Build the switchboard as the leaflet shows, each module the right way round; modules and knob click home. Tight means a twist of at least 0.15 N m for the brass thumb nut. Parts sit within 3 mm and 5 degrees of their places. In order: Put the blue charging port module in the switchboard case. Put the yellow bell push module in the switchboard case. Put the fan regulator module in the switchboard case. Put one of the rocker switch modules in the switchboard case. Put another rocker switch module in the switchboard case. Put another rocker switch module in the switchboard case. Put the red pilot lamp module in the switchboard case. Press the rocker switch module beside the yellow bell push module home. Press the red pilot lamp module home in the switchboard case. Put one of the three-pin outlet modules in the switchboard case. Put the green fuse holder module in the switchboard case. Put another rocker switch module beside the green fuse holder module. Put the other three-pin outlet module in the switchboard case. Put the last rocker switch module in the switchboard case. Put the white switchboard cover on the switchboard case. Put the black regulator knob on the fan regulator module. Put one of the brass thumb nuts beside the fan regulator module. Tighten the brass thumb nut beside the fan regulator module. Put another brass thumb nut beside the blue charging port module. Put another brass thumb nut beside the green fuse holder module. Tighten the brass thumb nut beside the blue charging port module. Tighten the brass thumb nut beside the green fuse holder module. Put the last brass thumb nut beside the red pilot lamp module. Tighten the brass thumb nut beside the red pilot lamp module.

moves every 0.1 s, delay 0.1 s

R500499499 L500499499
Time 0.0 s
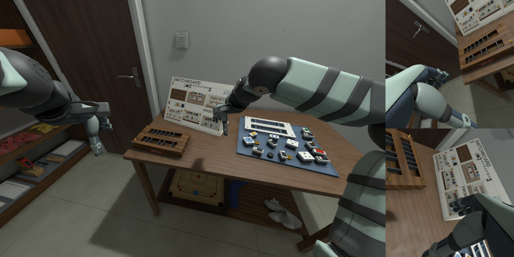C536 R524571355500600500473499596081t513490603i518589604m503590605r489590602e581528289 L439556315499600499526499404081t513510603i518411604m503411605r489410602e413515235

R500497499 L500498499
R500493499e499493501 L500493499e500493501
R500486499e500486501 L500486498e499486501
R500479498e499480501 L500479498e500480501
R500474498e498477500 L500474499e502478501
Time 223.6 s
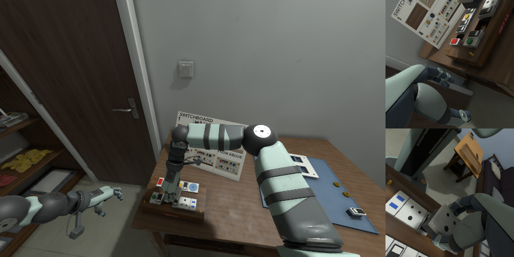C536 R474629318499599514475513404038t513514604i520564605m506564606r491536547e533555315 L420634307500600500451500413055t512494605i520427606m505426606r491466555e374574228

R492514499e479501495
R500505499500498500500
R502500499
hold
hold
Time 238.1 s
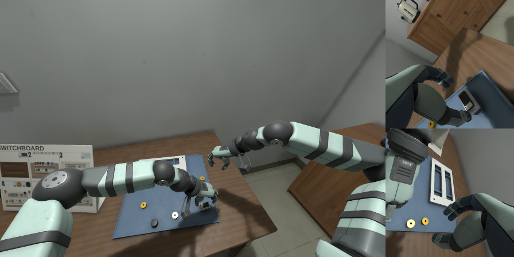C536 R524611338499600500413500549035t513515604i520563605m505563605r491534556e603556291 L511639313500600500404500473055t512494605i520427606m505426606r491466555e424572289

hold
hold
hold
R498499498
L497499498
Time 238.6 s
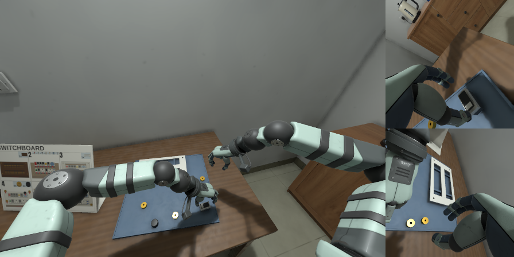C536 R524611338500600500413500549035t513515604i520563605m505563605r491534556e603556291 L511639313500600500404500473055t512494605i520427606m505426606r491466555e424572289

hold
R498499498
hold
hold
R500499499 L500511500500501500500
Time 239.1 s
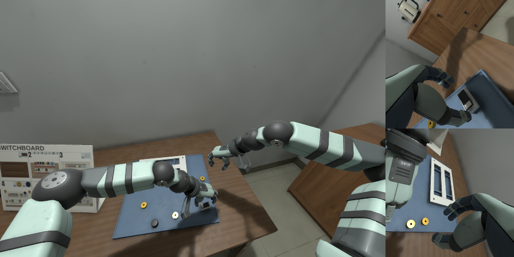C536 R524611338500600500413500549035t513515604i520563605m505563605r491534556e603556291 L511639313500600500404500473055t512494605i520427606m505426606r491466555e423572289

L500522501
L499527500
Re499500501 L499524500e500519501
L499514499
hold
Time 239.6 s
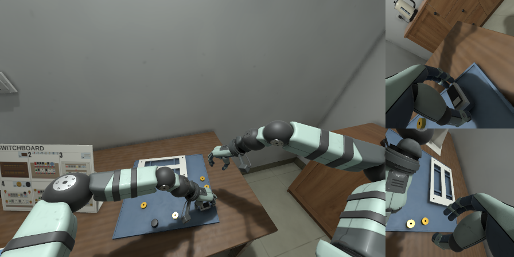C536 R524611338500600500413500549035t513515604i520563605m505563605r491534556e603556291 L511650314500600500404500473055t512494605i520427606m505426606r491466555e424579289

hold
Lt500499500m500502500
Lt500495500i500504500m500505500
Lt500492500i500507500m500509500
L500500499t500489500i500510500m500511500
Lt500495500i500509500m500505500
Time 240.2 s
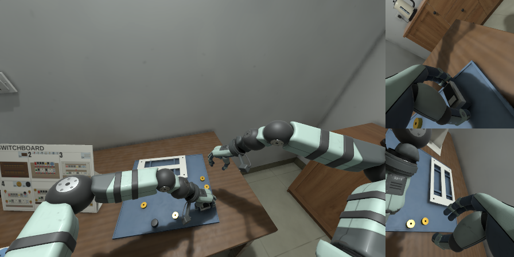C536 R524610338500600500413500549035t513515604i520563605m505563605r491534556e603556291 L511650314500600500404500473045t513489605i520431606m505432606r491466555e424579289

Lt500502500i500505500m500501500
L499499499t500497499i499502499m500502499
Lt501490499i499503499m500505498r500500498
Lt501483498i499505499m500507498
Lr500500497
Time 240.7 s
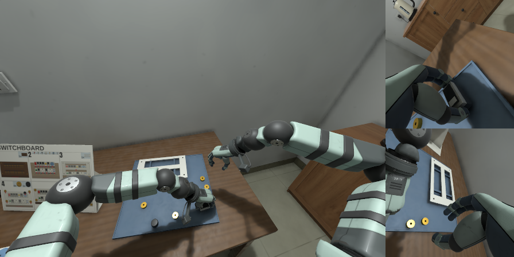C536 R524611338500600500413500549035t513515604i520563605m505563605r491534556e603556291 L511650314500600500404500473039t512488604i520436605m505436605r491466554e424579289

Li499508499m500508498
Lr500500498
Lr500500498
Lt501486497r500500498
hold
Lr500499498
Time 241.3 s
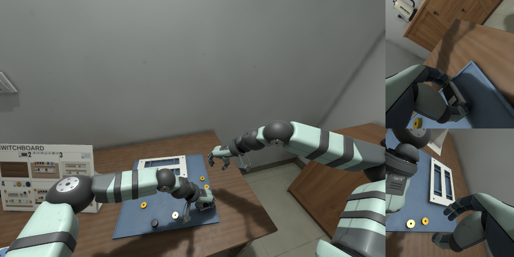C536 R524611338500600500413500549035t513515604i520563605m505563605r491534556e603556291 L511650314500600500404500473038t513487604i520436605m505437605r491466550e424579289

hold
L499497499
L499482499r500499498
L497464498500501499500
L487451495501504499500
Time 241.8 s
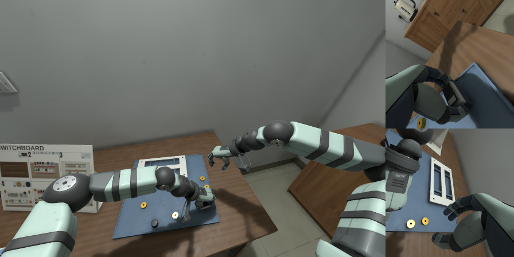C536 R524611338500600500413500549035t513515604i520563605m505563605r491534556e603556291 L510643314500600500403500474037t513486604i520436605m505437605r491464548e423574289

L472450492501508500500e472471486
L455460489501513499500e460480479
L442476486501516499500e452489473
L435488485501514499500e451496468
L434494485501511499500
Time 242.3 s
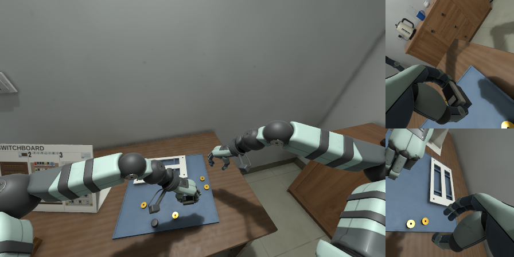C536 R524611338500600500413500549035t513515604i520563605m505563605r491534556e603556291 L487626308502600502400502495037t513486604i520436605m505437605r491464547e402565277

L433497484501505499500
L434498483501499499500
L434500483501492499500e458508446
L434501484501488499500e464511443
L434501484501486499500e470512440
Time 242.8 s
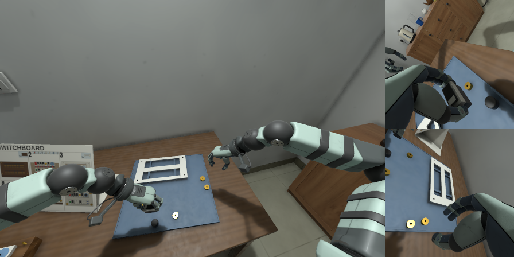C536 R524611338500600500413500549035t513515604i520563605m505563605r491534556e603556291 L453626300504600505401505490037t513486604i520436605m505437605r491464547e380567249

L435501484501485500500e476513440
L436502484501485500500e483513442
L435501484501484499500
L434501484501482499500
L434501484501481500500
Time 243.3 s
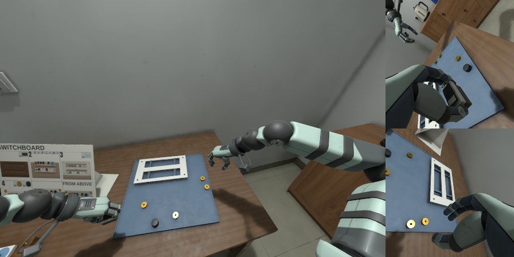C536 R524610338500600500413500549035t513515604i520563605m505563605r491534556e603556292 L419626293504600508408507462037t513486604i520436605m505437605r491464547e372574218

L434501485502479500500
L436501485502478500500
L436501485501477501500
L437501485501478501500t500486498i500507499
L436500486501478501500
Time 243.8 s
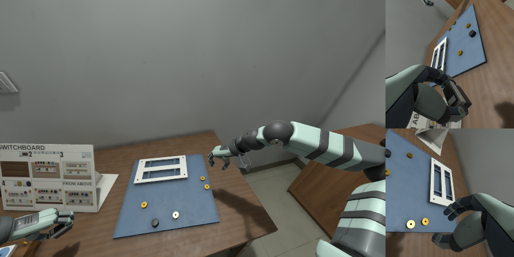C535 R524610339500600500413500549035t513515604i520563605m505563605r491534556e603556292 L385627285500599512430509430037t513486604i520436605m505437605r491464547e375582199

L436501486501477501500
L436501485501476501500
L436500485502477501500
L436500486502477501500
L436501486501477501500
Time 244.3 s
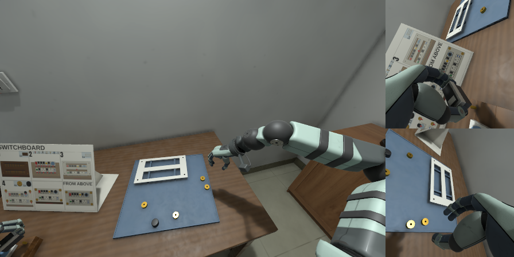C535 R524610339500600500413500549035t513515604i520563605m505563605r491534556e604556292 L350628278494599514464511407037t512487604i520436605m505437605r491464547e376584195

L436501486501477501500
L437500486501477502500
L437502486501477502500
L440505487501478502500
L453513490500482502500
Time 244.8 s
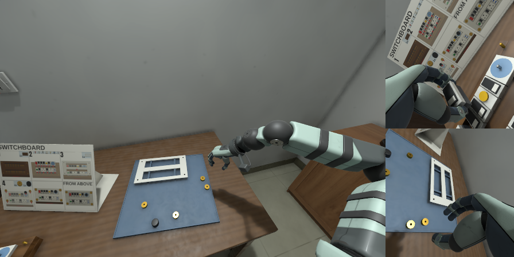C535 R524610339500600500413500549035t513515604i520563605m505563605r491534556e604556292 L317630270487599512505512401037t512487604i520436605m505437605r491464547e374581202

L471518494500489502500
L487513497500495501500
L497504499
hold
hold
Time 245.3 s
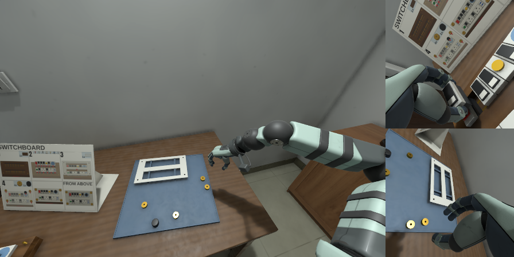C535 R524610339500600500413500549035t513515604i520563605m505563605r491534556e604556292 L308635268485598510515512402037t512487604i520436605m505437605r491464547e374580205

hold
hold
L502498501
hold
L502498501
hold
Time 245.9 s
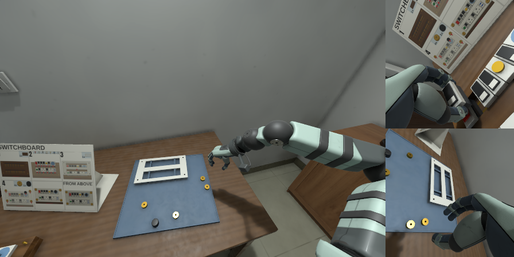C535 R524610339500600500413500549035t513515604i520563605m505563605r491534556e604556292 L309635269485598510515512402037t512487604i520436605m505437605r491464547e374580205

Lt502486498
hold
L502499498501499500500
L505500495501498500500
L506501494501498499500
L505503495
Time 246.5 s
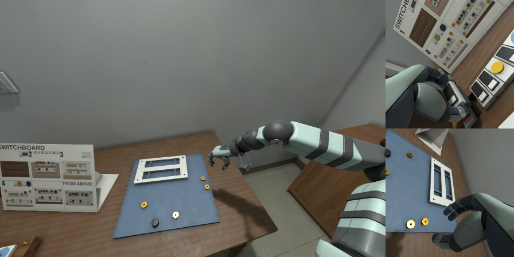C536 R524610339500600500413500549035t513515604i520563605m505563605r491534556e604556292 L310636268485598511516513402038t513487604i520436605m505437605r491464547e375581201

L503506497500499499500
L501509498
L501509500
L501507500
L501505500
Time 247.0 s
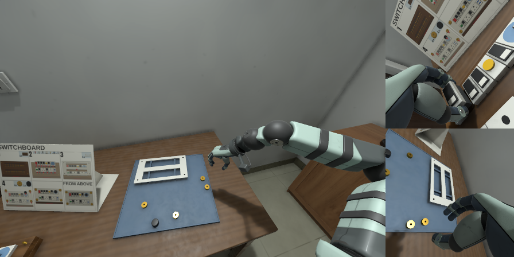C536 R524610339500600500413500549035t513515604i520563605m505563605r491534556e604556292 L310640267486599511518513402038t513487604i520436605m505437605r491464547e375582201

L501503499
L501501499
L502500499501500499500
L502500499501500496500
L500500499502500492500
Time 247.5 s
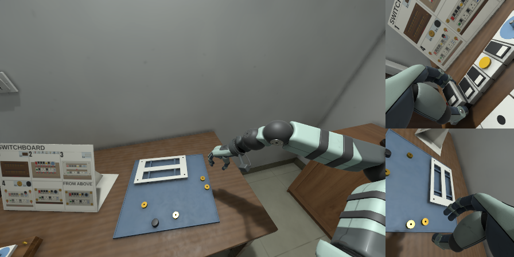C535 R524610339500600500413500549035t513515604i520563605m505563605r491534556e604556292 L310642267488599511518514403037t513487604i520436605m505437605r491464547e374582202

L498500498502500491500
L498500497501500493500
L500500496500500496500
L501500498
L501502499497500499500
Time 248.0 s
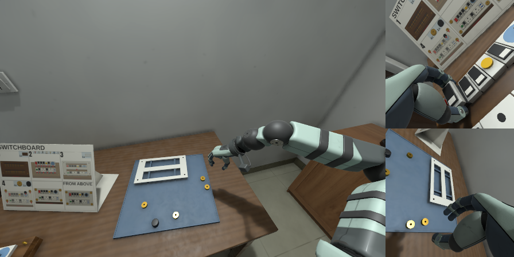C536 R524610339500600500413500549035t513515604i520563605m505563605r491534556e604556292 L310642266499599513519513403037t513486604i520436605m505436605r491464547e373581208

L500503501493500498500
L500503502491500498500
L501503502493499499500
L501502501496500500500
L501502500498500500500
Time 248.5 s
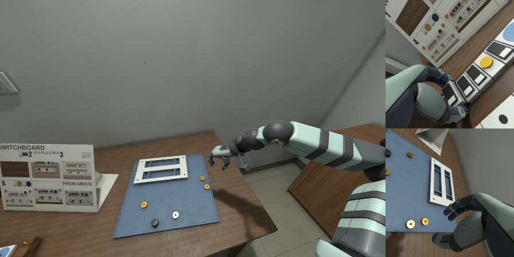C536 R524610339500600500413500549035t513515604i520563605m505563605r491534556e603556292 L309644267502600503520503402037t513486604i520436605m505437605r491464547e372579217

hold
hold
L501500498
L502499498t501489498i500505499m499506499
L502499498t500496500i500502500m500502500
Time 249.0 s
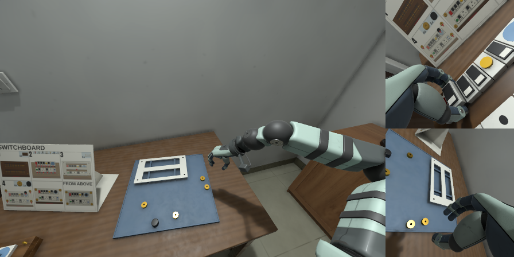C536 R524610339500600500413500549035t513515604i520563605m505563605r491534556e603556292 L310644267502600502520501402037t513486604i520436605m505437605r491464547e372579217

Lt500501500i500499500m501500500
Lm501500500
Lt500501500m500499500
Lt500501500i500499500
Lt500503500i500497500m499497500
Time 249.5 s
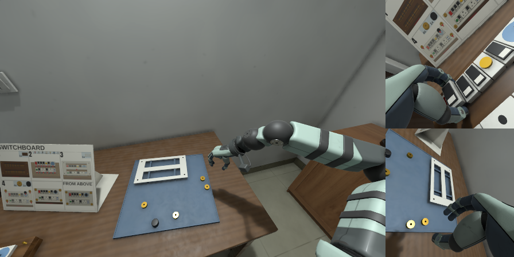C536 R524610338500600500413500549035t513515604i520563605m505563605r491534556e604556292 L310644267502600502520501402041t512488604i520434605m505434605r491464547e372579217

Lt500506500i500493500m500493500r500501502
Lt500509500i500490500m500488500r500501504
L501498500501500501500t500508500r500501504
Lm500495500r500501505
Lr500501504
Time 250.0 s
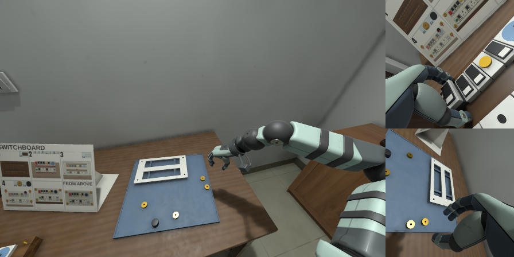C536 R524610339500600500413500549035t513515604i520563605m505563605r491534556e604556292 L310644267501600502520502402061t512497604i520424605m505423605r491466552e372579216

Lr500501504
L502495499
L502491499
L501487499
L501484499t500497500i499502500m500502500
